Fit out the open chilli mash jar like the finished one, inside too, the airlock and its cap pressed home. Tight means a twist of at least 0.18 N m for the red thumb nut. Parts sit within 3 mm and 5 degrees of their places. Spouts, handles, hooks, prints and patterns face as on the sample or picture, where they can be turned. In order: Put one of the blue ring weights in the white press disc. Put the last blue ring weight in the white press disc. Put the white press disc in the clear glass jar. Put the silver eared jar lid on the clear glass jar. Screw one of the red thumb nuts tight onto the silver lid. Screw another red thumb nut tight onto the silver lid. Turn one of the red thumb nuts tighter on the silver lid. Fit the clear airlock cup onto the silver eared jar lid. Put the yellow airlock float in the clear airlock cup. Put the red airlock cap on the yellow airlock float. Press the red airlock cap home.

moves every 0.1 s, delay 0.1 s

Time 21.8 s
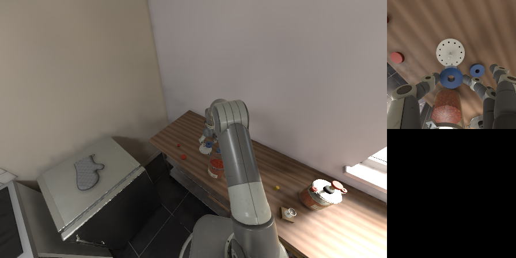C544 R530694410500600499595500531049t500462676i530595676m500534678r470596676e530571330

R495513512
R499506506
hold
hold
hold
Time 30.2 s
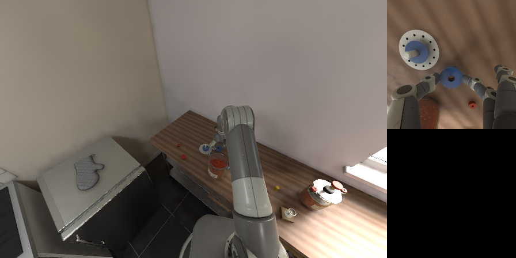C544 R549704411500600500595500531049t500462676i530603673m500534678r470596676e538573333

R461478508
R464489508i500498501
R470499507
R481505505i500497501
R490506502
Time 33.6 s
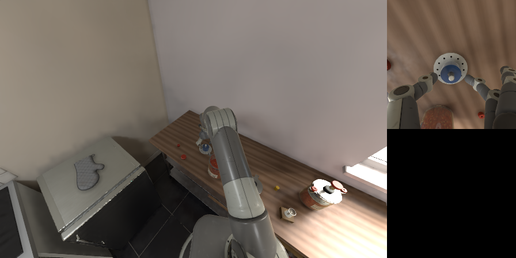C544 R528705415505600502588495547063t500456676i530617663m500542678r470616664e527577334

Ri500507494r500508494
hold
Ri500503497r500502499
hold
hold
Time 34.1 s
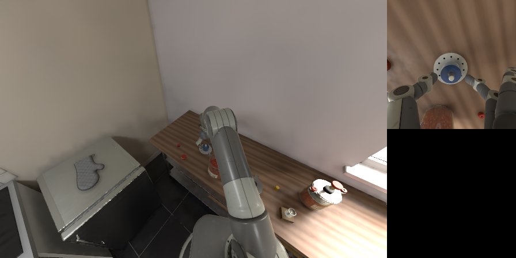C544 R528705415505600502588495547063t500455676i530622659m500542678r470623658e527577334

R501501500t500504500i500503497m500496500r500501499
R500502500t500512500m500488500
R500502500m500488500
Rt500512500m500488500
Rt500512500m500488500
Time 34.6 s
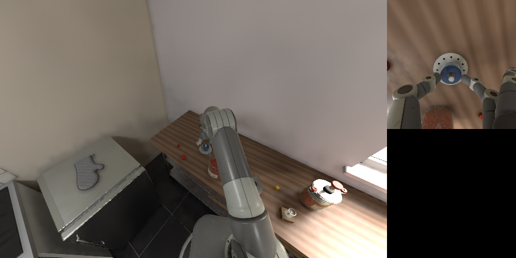C544 R528706415505600502588495547040t500466676i530621660m500530678r470623659e527578334

Rt500512500m500488500
Rt500512500m500488500
Rt500511500m500495500
Rt500505500m500495500
Rm500499500
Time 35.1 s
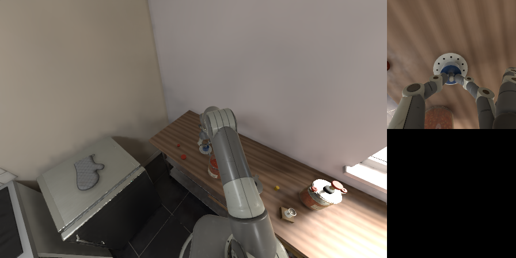C544 R528706415505600502588495547012t500481676i530621660m500516679r470623659e527578334

Rt500505498i500502498m500490496r500500499
Rt500510495i500499501m500482492r500497503
Rt500514493i500495504m500477489r500493505
Rt500514494i500493505r500493506
Ri500492506r500492506
Ri500492505r500492505
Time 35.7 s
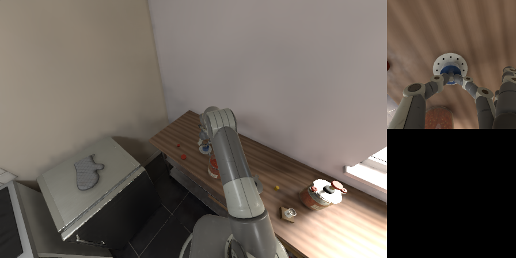C544 R528706415505600502588495547008t500483675i530613666m500514677r470613666e527578334

Ri500492505r500493505
R500498500i500493504r500493504
Ri500493504r500494504
Ri500493504r500497502
Ri500494503r500497501
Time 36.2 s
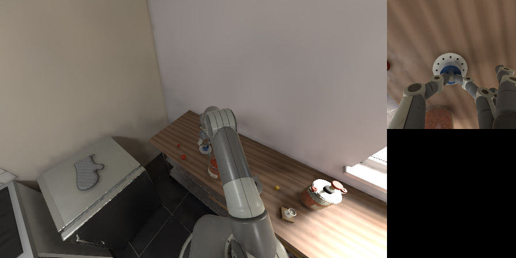C544 R528705415505600502588495547008t500483675i530602673m500514677r470604673e527578334

Rr500499500
R500496499
R501490499500499500500i500497501r500496502
R506483496500498500500
R513476491500496500500
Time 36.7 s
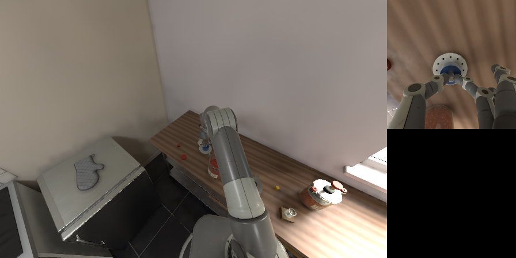C544 R528703415505600502588495548008t500483675i530596676m500514677r470600674e528575332

R520468486500493500500
R525461481500490500500i500499500r500498501
R526456478500489500500
R523454476499489500500
R520455473499488500500
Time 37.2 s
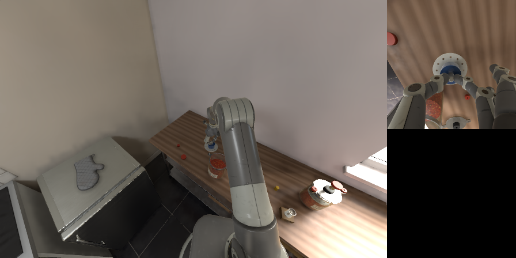C544 R541680404504600504577494563008t500483675i530594676m500514677r470597676e536555320

R518457469499488500500
R515463463499486500500
R511472457499484500500
R505481452499482499500
R498488449498482499500
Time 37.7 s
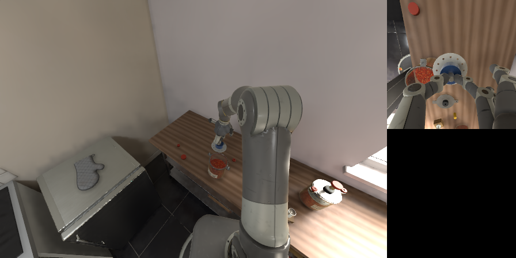C544 R548663382503600506556494583008t500483675i530594676m500514677r470597676e543537297

R493494454498485500500
R490499463499488500500
R491502474499491500500
R494504485499495500500
R496503493
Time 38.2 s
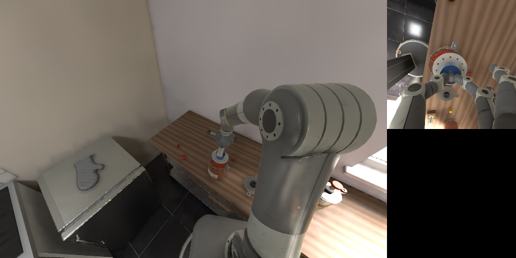C544 R545662364502600505538494592008t500483675i530594676m500514677r470597676e545531284

R498501498
R500500499499500500500
hold
hold
hold
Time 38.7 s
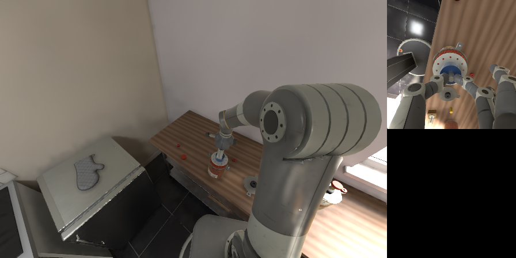C544 R544663364502600504537495593008t500483675i530594676m500514677r470597676e544531284

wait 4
R499500500
hold
hold
hold
R500503500
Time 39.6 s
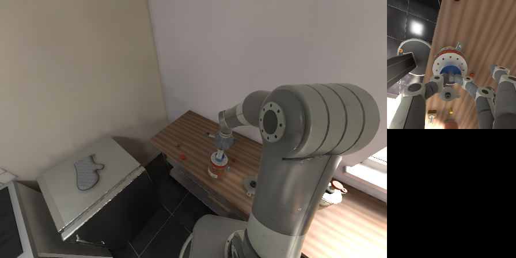C544 R544663364502600504537495593008t500483675i530594676m500514677r470597676e544531284

R499508500501500499500
R499512501
R499516500
R500523500
R500529500
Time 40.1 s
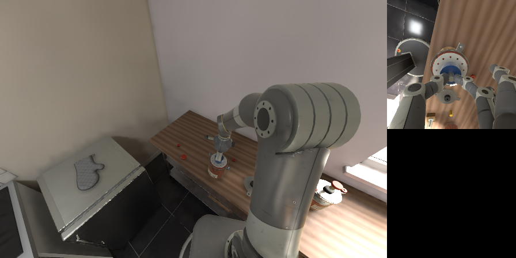C544 R544671364503600505537494593008t500483675i530594676m500514677r470597676e543534290

R500530500
R500527499
R500519499
R501511499
hold
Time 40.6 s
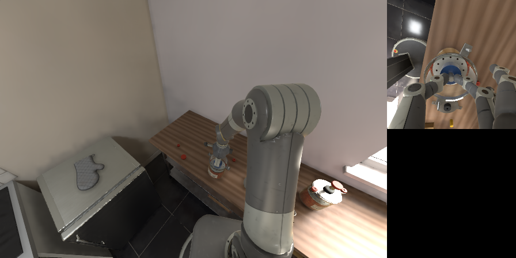C544 R544684364503600505537494593008t500483675i530594676m500514677r470597676e542538298

R500500499
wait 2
Rt500510496m500484493
Rt500503499m500494498
R500498500t500499500m500501500
R500497500t500498500m500502500
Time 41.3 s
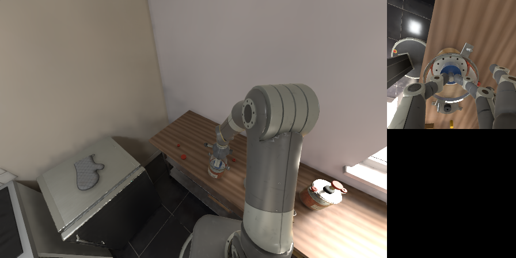C544 R544684364503600505537494593011t500481675i530594676m500516678r470597676e542538298

R500493500t500497500m500503500
R500489500t500496500m500504500
R500483500t500495500i500514493m500506500r500514492
R500479500i500520489r500520488
R500481500r500520487
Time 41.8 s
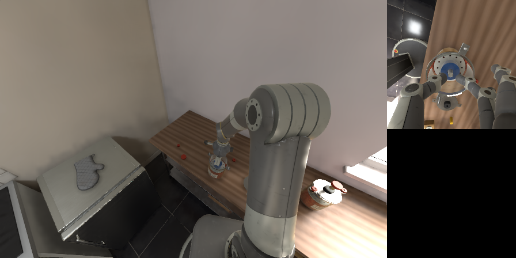C544 R544676364503600505537494593022t500476675i530609668m500522678r470612667e543535293

R500486500i500515490r500513490
R500493500i500512491r500509493
Ri500509493r500506495
hold
hold
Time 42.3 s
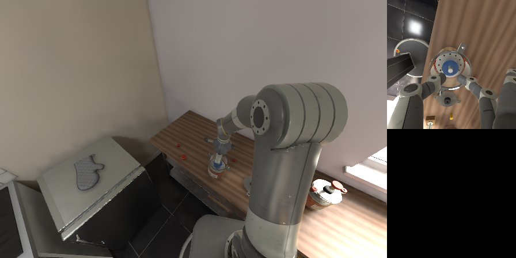C544 R544673364503600505537494593024t500476675i530624658m500523678r470624657e543534290

Rr500500499
Ri500501499
Rr500502498
hold
hold
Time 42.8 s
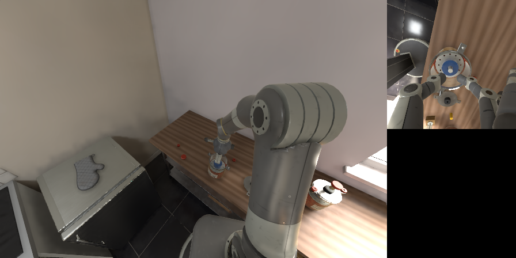C544 R544673364503600505537494593024t500476675i530625657m500523678r470622659e543534291

R507498497500499500500t500491500m500509500
R515497494t500482500m500518500
R527495489499498500500t500479500m500520500
R536495485499497501500t500485500
R542501483499497501500
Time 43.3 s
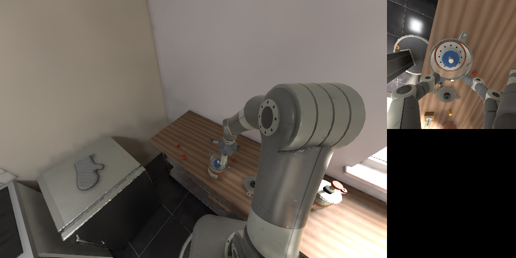C544 R557671359502600504534495594064t500456676i530625657m500543678r470623658e547532287

R544511482498496500500
R545522482498496500500
R545531481499497501500
R545536481499496501500
R544537482499496500500
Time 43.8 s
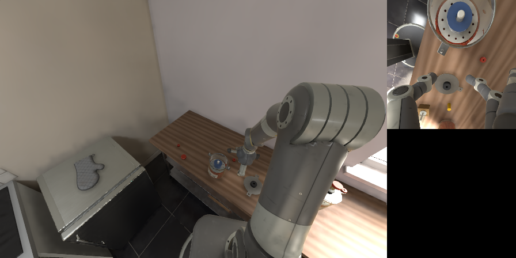C544 R582687348500600502526498597067t500454676i530625657m500544678r470623658e559536293

R543537483499497500500
R542535483499497500500
R538531484499497499500
R530526487500497499500
R518519492
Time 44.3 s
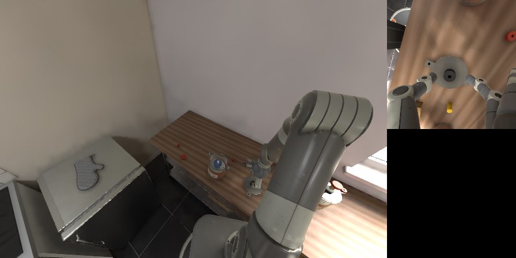C544 R602704340500600500520500598067t500454676i530625657m500544678r470623658e576546303

R508514496
R503507499500500500500
hold
hold
hold
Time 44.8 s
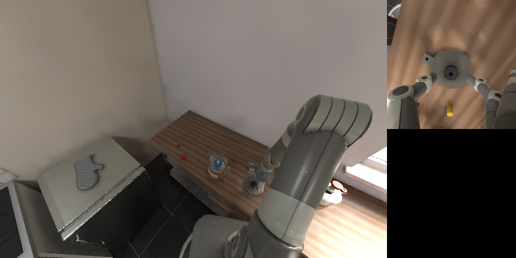C544 R604707340500600500520500598067t500454676i530625657m500544678r470623658e579548305

R500500500
hold
hold
R499507500t500508500m500492500r500501498
R499514500t500512500m500488500
R500514500t500512500m500488500
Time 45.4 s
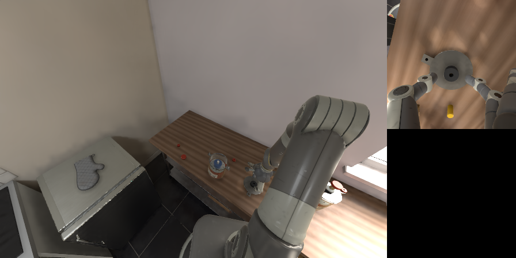C544 R603711340500600500520500598051t500461676i530625657m500536678r470620661e581550307

R501509500t500512500m500488500
R500505499t500504500m500498500
Rt500506499i500498502m500490498r500504497
Rt500514496i500495505m500478493r500501499
Rt500523492i500493506m500465486r500497503
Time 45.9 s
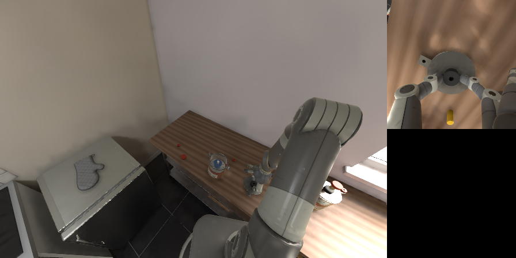C544 R603713339500600500520500598034t500469675i530622660m500526677r470620661e582552308

Rt500524491i500492507m500466485r500492506
Rt500525491i500492506m500465485r500492506
R500498500i500492506r500492506
R499493500i500492506r500492505
R498487501500499500500i500492505r500492505
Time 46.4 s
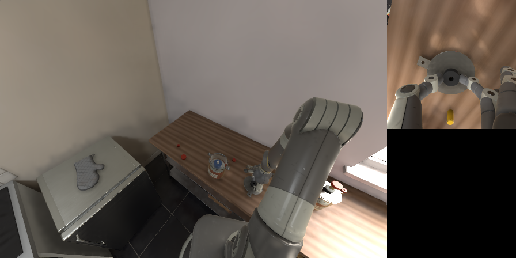C544 R603711339500600500520500598033t500470675i530610669m500526677r470608670e581551307

R492478504500494499500i500495503r500494504
R484470506500488500500r500493504
R477463509500484500500i500496502m500464484r500495502
R473457511499481500500
R471454512499480500500i500496502r500497501
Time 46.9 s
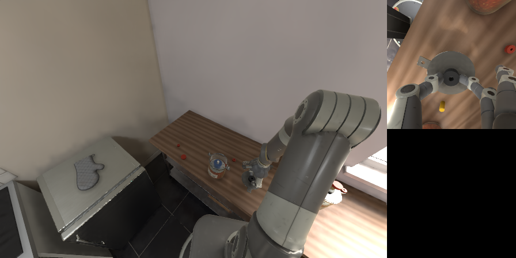C544 R594694343500600500496500600033t500470675i530603673m500526677r470600674e570540297

R471453512500480500500i500496502r500495502
R470454512500479501500
R469456513499478501500i500496502
R467465515499476500500
R464475516500474500500
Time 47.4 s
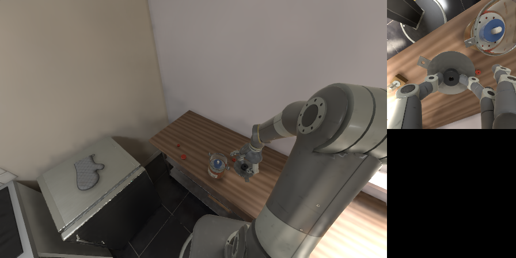C544 R574669351501600500451500587032t500470675i530598675m500526677r470595676e559531282

R459486517500471501500
R455494519499469501500i500498501
R454499519499468500500
R458501518500470500500
R465503514500475501500
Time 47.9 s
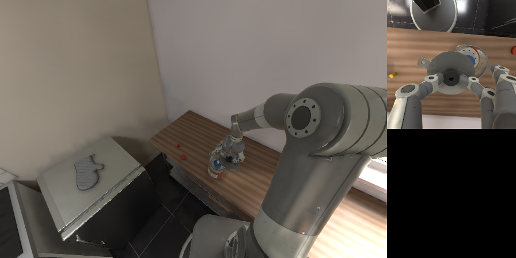C544 R551667361501600499411501545032t500470675i530596676m500526677r470595676e556532286

R473504511501481501500
R483507507501488501500
R491507504500494500500
R497505501500498500500
hold
